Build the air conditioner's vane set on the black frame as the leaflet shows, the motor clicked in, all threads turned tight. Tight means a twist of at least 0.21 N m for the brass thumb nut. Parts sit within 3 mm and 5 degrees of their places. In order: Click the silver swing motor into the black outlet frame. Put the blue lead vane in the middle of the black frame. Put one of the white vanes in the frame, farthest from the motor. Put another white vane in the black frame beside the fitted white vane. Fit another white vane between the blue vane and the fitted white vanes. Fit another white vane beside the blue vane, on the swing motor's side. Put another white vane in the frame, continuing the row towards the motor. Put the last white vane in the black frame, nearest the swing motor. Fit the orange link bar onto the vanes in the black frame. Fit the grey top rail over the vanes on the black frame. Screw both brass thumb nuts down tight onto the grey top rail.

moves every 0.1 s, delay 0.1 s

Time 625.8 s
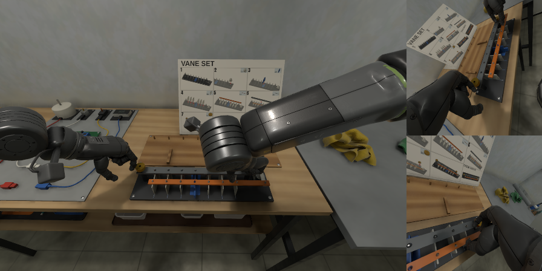C541 R529593316501600500572499570021t515520624i516569625m506544574r490540566l478539559e584515292 L449593316500600500428500430020t515479625i515432624m506456574r490460566l479460559e372547250 E500532

R508500504500496500500i498510501 L510499503500496500500i499486501
R509500502500496500500i498511501 L510499501500496501500
R510500500500496500500i498512501 L510499500499496501500
R510500499499497500500 L509499499500496500500i501499501
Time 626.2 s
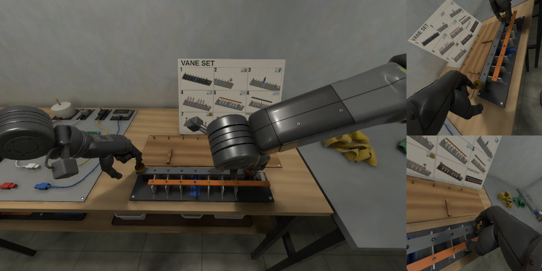C541 R531593317500600501566499575022t515520624i516572625m506544574r490540566l478539559e587515290 L451593318500600500433500425027t515479625i513418625m506456574r490460566l479460559e373545253 E500532

R510500498499497500500i497509500 L507499499500496500500i502503501
R509500497500497500500i497503500 L506499498500496500500i501507500
R508499496500496500500i498498500 L506499497500497501500i501509500
R507499496500496500500i499495500 L506499496500497500500i501510499
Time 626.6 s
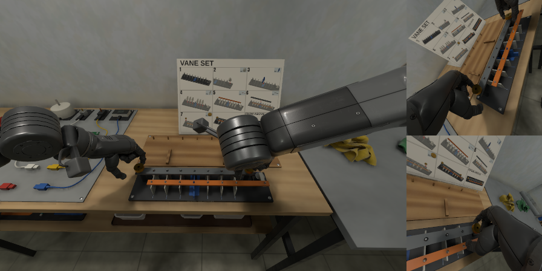C541 R533594317500600500562500578028t515520624i514583626m506544574r490540566l478539559e591516289 L453594318500600500438500422027t515479625i514419626m506456574r490460566l479460559e373545255 E500532

R506499496500497500500i500493500 L506499496500496500500i502510499
R505499495500497500500i500492499 L506499495500496500500i502511499
R504499494500496500500i500491499 L505498493500496500500i502512499e502495501
R504499493500496500500i501490499e505499496 L505498492500497500500i502513499
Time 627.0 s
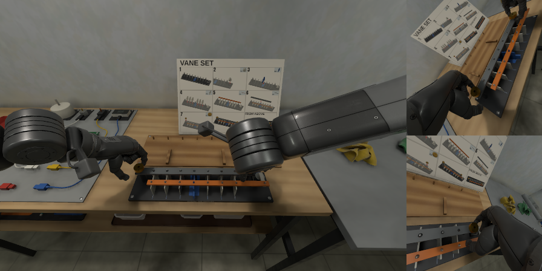C541 R535594316500600500558500581027t515520624i514581626m506544574r490540566l478539559e594516287 L455594317500600500442500418026t515479625i514421626m506457574r490460566l479460559e374544255 E500532

R503499493500496500500i501489499e505498496 L504499492500497500500i502514498
R502499492500496500500i502488499e505498496 L503499491500496500500i502515498
R501499492500496500500i502487499 L501499491500496501500i501516497
R500499492500496500500i502486498 L499499492500496501500i500516497
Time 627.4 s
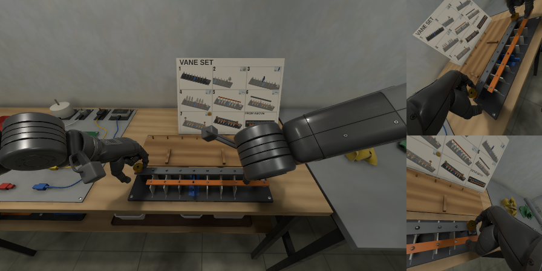C541 R537593313500600500553500585026t515520624i514579626m506544574r490540566l478539559e596515285 L457593314500600500447500415025t515479625i516423626m506456574r490460566l479460559e374542256 E500532

R498499492500495500500i502486498 L498499493500495500500i500515497
R496499493500495500500i502486498 L495499494500495500500i499511498
R495498493500495500500 L495499494500495500500i499505499
R494498494500495501500i502488498 L496499495500495500500i499500500
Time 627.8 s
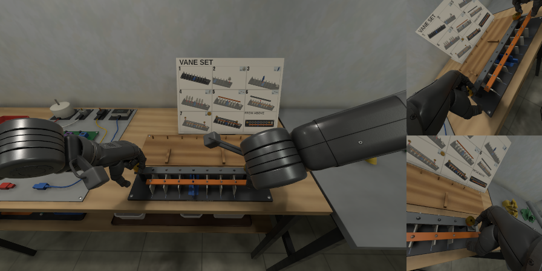C541 R537593311501600500548500588023t515520624i514574625m506543574r490540566l478539559e597515285 L457593312500600500452500412017t515479625i517437623m506457574r490460566l479460559e373542256 E500532

R495499495500494500500i501496500 L497500495500495500500i499494502
R495499496500494500500i501501500 L496499496500495500500i499490502
R495499497500494500500i499507501 L496499496500495500500i499490502
R495499498500494501500i499508501 L495499498500494500500i499490501
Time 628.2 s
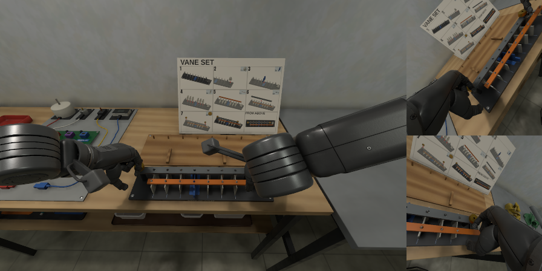C541 R535593309501600500540500591019t515521624i516565624m506544574r490540566l478539559e598515284 L455593310500600500460500409019t515479625i516434625m506456574r490460566l479460559e373543254 E500532

R495499500500494500500i499509501 L494499501500494500500i499491501
R495500502500494500500i499508501 L494500503500494501500
R496500504500494500500i499508501 L495500505500493501500i498491501
R498500506500495500500i500508501 L497500506500494500500
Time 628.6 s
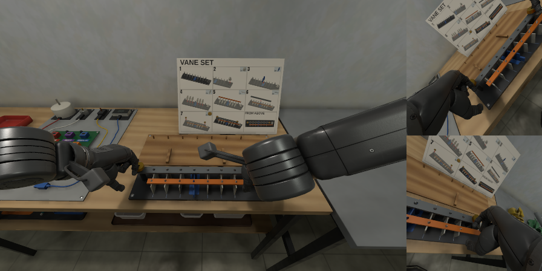C541 R533593309500600500532500595021t515521624i515570625m506544574r490540566l478539559e598516285 L453593310500600500467500405020t515479625i516431625m506456574r490460566l479460559e373543254 E500532

R499500507500495500500 L498500508500494500500i498490501
R501500508500495500500i500509501 L500500509500494500500i498489501
R503501508500495501500 L503500509500495500500i498488501
R504501508500496501500i499509501 L504500508500496500500i499486501
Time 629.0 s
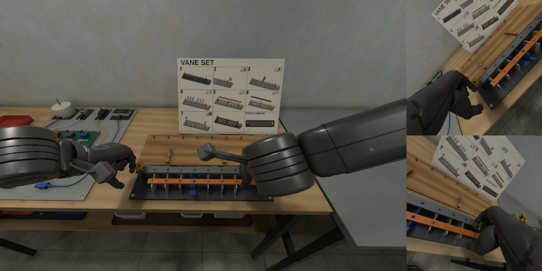C541 R532593311501600500524499597022t515520624i516571625m506544574r490540566l478539559e601517285 L452593312500600500476500403020t515479625i515432625m506457574r490460566l479460559e374542256 E500532

R506501508500496500500 L506500508500496501500i499486501
R507500507500496500500i498509501 L507499507500496500500i500488500
R508500505500496500500i497507501 L508499505499496500500e506493510
R509500503500497500500 L508499503500496500500i501498500e506492509
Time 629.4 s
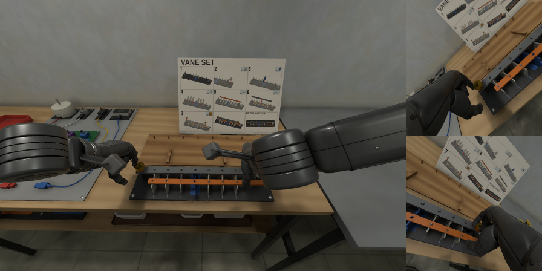C541 R533593314500600501517500599024t515520624i516576626m506544574r490540566l478539559e605518282 L453593315501600500483500401027t515479625i513418626m506456574r490460566l479460559e377540259 E500532

R509500502500497500500 L507499501500496500500i501502500
R508500500500497500500i498498499 L506499500500497500500i501505500
R507499499500497499500i498495499 L506498500500497500500i501507500
R507499499500497499500i499493499 L506499500500496501500i501508500
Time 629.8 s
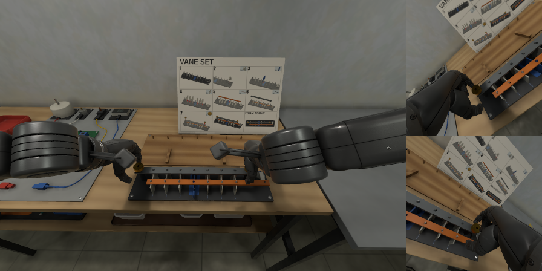C541 R535593315500600501512499599028t515520624i514582626m506544574r490540566l478539559e607520280 L455593315500600500488500401027t515479625i514418626m506456574r490460566l479460559e378538262 E500532

R507499499500496500500i500491499 L506499499500496501500i501509500
R507500498499496500500i501490499 L507499497500496500500i501510500
R508500496499497500500i501490499 L508499496500496500500i502510499
R507499495500497500500i501489499e508501493 L508499495500497500500i502511499
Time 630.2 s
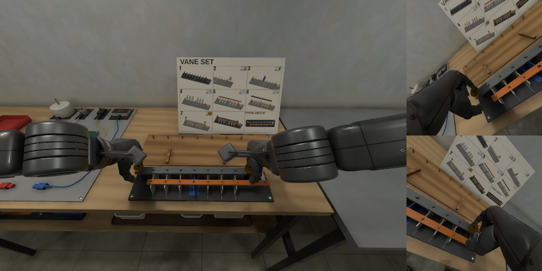C541 R538593315500600500505500600026t515520624i514579626m506544574r490540566l478539559e612521277 L458593316500600500495500400026t515479625i514420626m506457574r490460566l479460559e382536266 E500532

R507499494500496500500i501488499e508501492 L507499494500497500500i502513498
R506499493500496500500i501487499e508503493 L505499493500496500500i501513498
R505500492500496500500i502486498e508503493 L504499492499496500500i501514498
R503500492499496500500i502486498 L503499492499496500500i500515498
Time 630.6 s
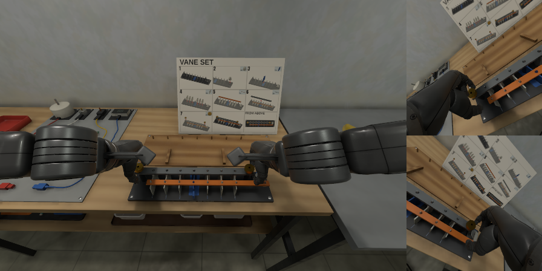C541 R540593314500600501500499600025t515520624i513578626m506543574r490540566l478539559e615522273 L460593315500600500501500400025t515479625i516422626m506456574r490460566l479460559e384534269 E500532

R501499492499495500500i502486498 L501499491500496500500
R499499491500495500500i502487498 L499499492500495500500i500512498
R498499491500495500500i502488498 L499500493500495500500i499506498
R498499493500495500500i502495499 L498500493500495500500i499501500
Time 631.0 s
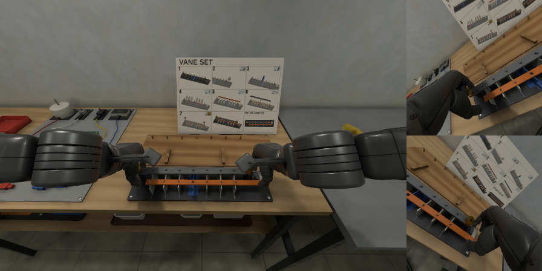C541 R541593311500600500494500600020t515520624i515568624m506543574r490540566l478539559e618523272 L461593312500600500507500400018t515479625i516436624m506457574r490460566l479460559e385533271 E500532

R498499494500494500500i501498500 L498499494500495500500i499492502
R498499495500495500500i500505501 L498499495500495500500i499491502
R497499495500495501500i499508502 L498499495500495501500i499491501
R496499496500494501500i499509502 L495499496500494501500i499492501
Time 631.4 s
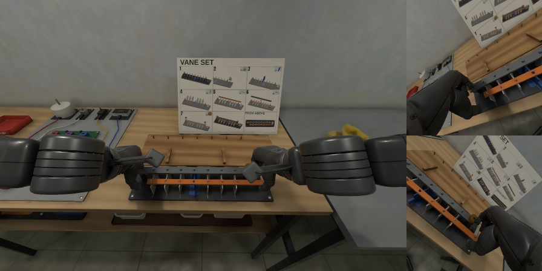C541 R540593309500600500486500599019t515521624i516565624m506544574r490540566l478539559e620524270 L461593310500600500514500401020t515479625i516432625m506456574r490460566l479460559e386533273 E500532

R495500497500494500500i499509501 L494500498500493500500i499493501
R493500499500494500500i499508501 L493500500500493500500i499493501
R493500502500494500500i499508501 L493500502500494500500i498492500
R494500504500494499500i499508501 L493500504500494500500
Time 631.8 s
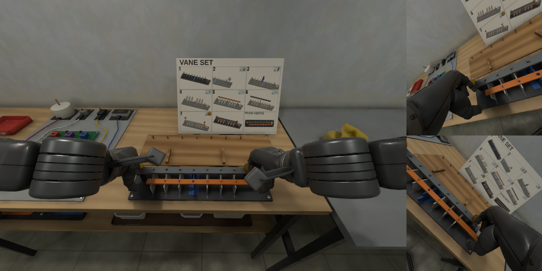C541 R539593308500600501478499598021t515521624i515569625m506544574r490540566l478539559e620525271 L459593309500600500522500402021t515479625i516431625m506456574r490460566l479460559e386532273 E500532

R495500505500494500500i499509501 L493501505499494500500i498491500
R496500507500495500500i499510501 L495501506499495500500i498489501
R498500508500496500500 L497501508500495500500i498488501
R499500509500496500500i499511500 L498501509500495500500i499487501
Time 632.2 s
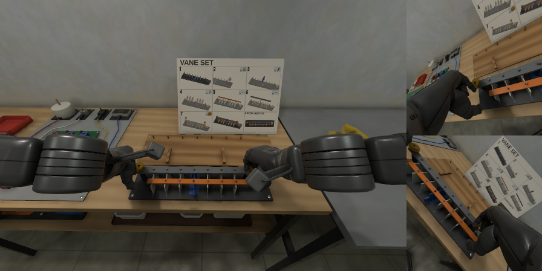C541 R537593310500600501469499595021t515520624i516569625m506544574r490540566l478539559e620526272 L457593311500600500530500405020t515479625i515432624m506456574r490460566l479460559e387532274 E500532

R501500510500496500500i498512500 L500500509500496500500i499486501
R503500510499497500500 L502500509500496500500i499487501
R504500508499497500500 L504500509500496500500i500491501e506495506
R505500507500497500500 L505499507500496500500i501497501
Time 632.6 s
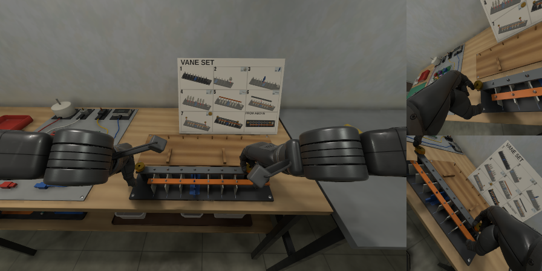C541 R536593312500600500463500593025t515520624i516578625m506544574r490540566l478539559e622527271 L457593313500600500537500407026t515479625i513419625m506456574r490460566l479460559e390531276 E500532

R506500505500497500500i498500500 L505499505500496500500i501502501
R506500503500497500500i498497500 L504499503500496500500i501505500
R505499503500496500500i499494500 L504498502500496500500i501507500
R505499503500496500500i500492500 L504499502500497500500i501507499
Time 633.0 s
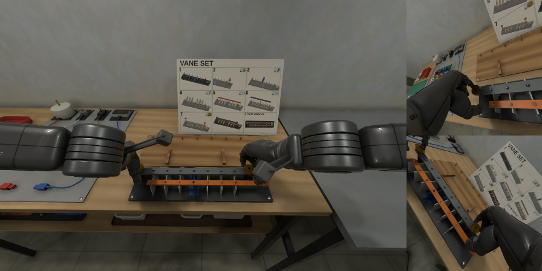C541 R538594315500600500457500591028t515520624i514582626m506544574r490540566l478539559e623529269 L458593316500600500543500410027t515479625i514419626m506456574r490460566l479460559e393531279 E500532

R506499502500497500500i500491500 L505499502500497500500i502508499
R507499500500497500500i501490500 L507499501500496500500i502509499
R507499499500496500500i501490499 L508499499500496500500i502510499
R507499499500496500500i501489499 L508499498500497500500i501511499
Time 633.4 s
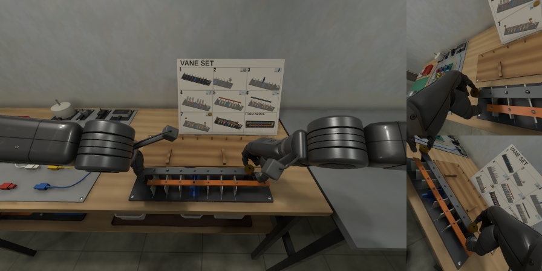C541 R540594316500600500452500588026t515520624i514580626m506544574r490540566l478539559e626530266 L460593317500600500548500412026t515479625i515421626m506456574r490460566l479460559e396530281 E500532

R507500498500496500500i501487499 L508499497500497500500i501512499
R507500496500496500500i501487499 L507499496500496500500i501513499
R507499495500496499500i502486498 L507499495500496500500i501514498
R506499494500496499500i502486498 L506499494500496500500i500515498
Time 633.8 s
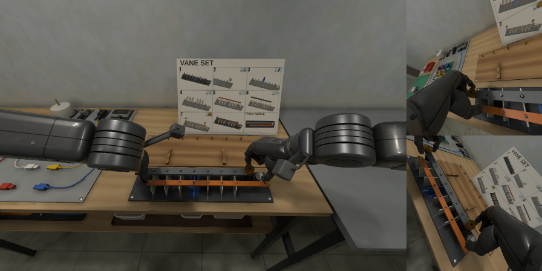C541 R542594316500600500447500585025t515520624i513578626m506543574r490540566l478539559e628532263 L462593317500600500553500415025t515479625i516422626m506456574r490460566l479460559e400529284 E500532

R505499493500496500500i503485498 L505499493500496500500i500515498
R503499492500495500500e504501493 L503499492500495500500i499511498
R501499492500494500500 L501499493500495500500i499505499
R500499493500494500500i501496499 L501499495500495500500i499495501
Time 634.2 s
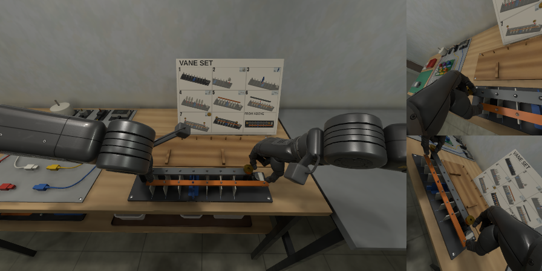C541 R545593315500600501442499581019t515520624i516565624m506544574r490540566l478539559e629533260 L464593315500600500558500419018t515479625i516437624m506456574r490460566l479460559e403528286 E500532

R500500494499495500500i500501500 L501499495499495500500i499491502
R500500494499495500500i499507501 L500500495499495500500
R500499494500495500500i499509501 L499500494500494500500i499493501e506494501
R497499494500494500500i499508501 L497500494500494500500i499493500e504494500
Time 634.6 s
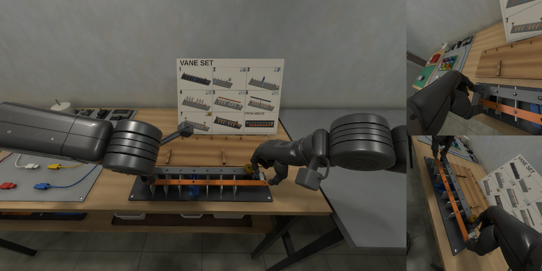C541 R545594312500600500436500577019t515521624i516566624m506544574r490540566l478539559e631534259 L465593313500600500564500423020t515479625i516432625m506456574r490460566l479460559e405527288 E500532

R495499494500494500500i499507501 L495499494500494500500e502495499
R493499496500495500500i499506501 L493500496500495500500i499494500e499493497
R492499497i499507501 L492500498e498495496
R492499499 L491500499i498492501e495497495
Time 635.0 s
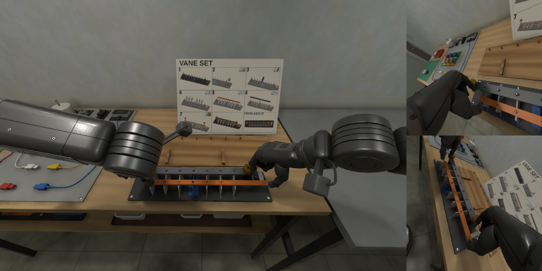C541 R543593311500600500430500572021t515521624i515569625m506544574r490540566l478539559e630534259 L464593312500600500570500428021t515479625i516431625m506456574r490460566l479460559e405524287 E500532

R492499500i500508501 L491500500i498491501e493498495
R492499502i500509501 L492500501i498490501e494499496
R493500504 L492500504i498489501e495499496
R493500505i499510501 L493500505i498488501
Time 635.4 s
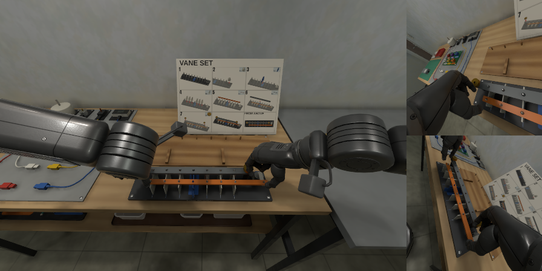C541 R541593311500600500430500571021t515520624i516569625m506544574r490540566l478539559e629533262 L461593312500600500570500428020t515479625i515432625m506457574r490460566l479460559e403524286 E500532

R494500506i498511501 L493501507i499487501
R495499508i498511501 L495501508i499487501
R497499509 L497500509i500487501
R499499510i497508500 L499500510500500499500
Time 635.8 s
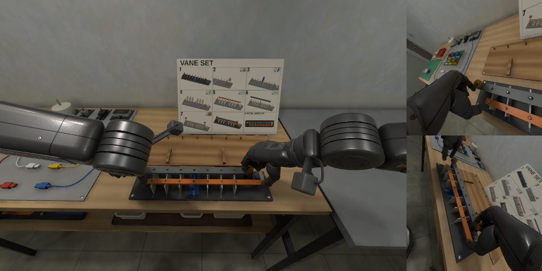C541 R539593312500600500430500571024t515520624i516574626m506544574r490540566l478539559e628532265 L459593313499600500570500429025t515479625i513423625m506457574r490460566l479460559e403524285 E500532

R501500509 L500500508i501498501
R503500508i497501499 L501499506i501503500
R504499506i498497499 L502498504i501505500
R503498504i499494500 L503499504i501506500
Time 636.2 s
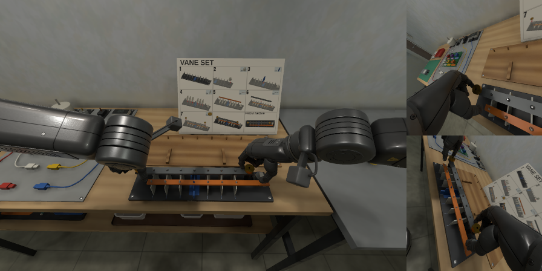C541 R539594315500600500430500571028t515520624i513582626m506544574r490540566l478539559e627532265 L459593316500600500570500429027t515479625i514418626m506457574r490460566l479460559e402525284 E500532

R503498503i500493500 L503499503i501507500
Ri501491500 Li501509499
Ri501490499 Li501510499
Ri501489499 Li502511499
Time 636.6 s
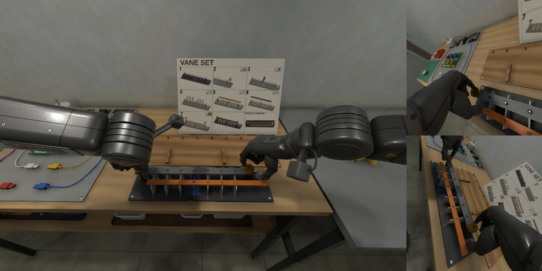C541 R540593316500600500430500571027t515520624i513580626m506544574r490540566l478539559e627532265 L460593317500600500570500429026t515479625i514420626m506457574r490460566l479460559e403525285 E500532

Ri501488499 Li502511499
Ri502488499 Li502512499
Ri502487499 Li501513498
Ri502486499 Li501514498
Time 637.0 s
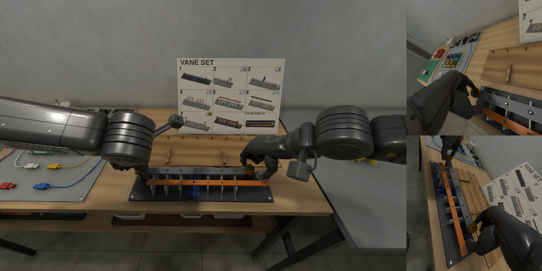C541 R540593316500600500430500572026t515520624i514578626m506544574r490540566l478539559e627532264 L460593317500600500570500429025t515479625i514422626m506457574r490460566l479460559e403525284 E500532

Ri502485498 Li502515498
R502500497i502484498 L504498498i502515498
R503500498i502484497 L506498499i502516498
R504500498i502483497 L509498499i502516497
R504500498i502483497 L510499499i502517497
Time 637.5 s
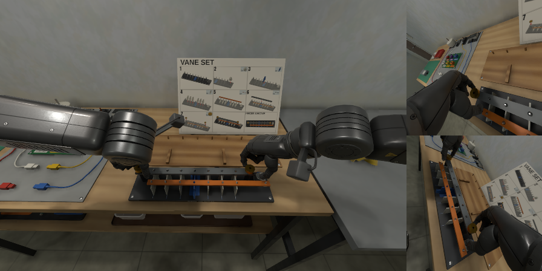C541 R540593317500600500430500572025t515520624i515577626m506544574r490540566l478539559e628532264 L461593318500600500571500429025t515479625i515423626m506457574r490460566l479460559e404525284 E500532

R505500497i502482497 L509499497i502518497
R506499497 L508498495
R505499497i502481497 L508498493i500518496
R505500496 L507499492
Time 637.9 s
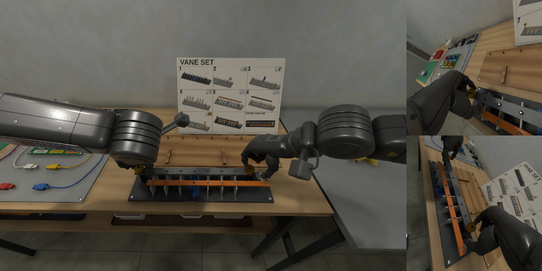C541 R541593317500600500430499572025t515520624i515576626m506544574r490540566l478539559e628532263 L464593318501600500570500428020t515479625i517432625m506456574r490460566l479460559e407524286 E500532

R504500496i502480496 L504499492
R503500496 L502499493i499500500
R502500496i503479495 L503499494i499489503
R502500495 L503499494i499487503
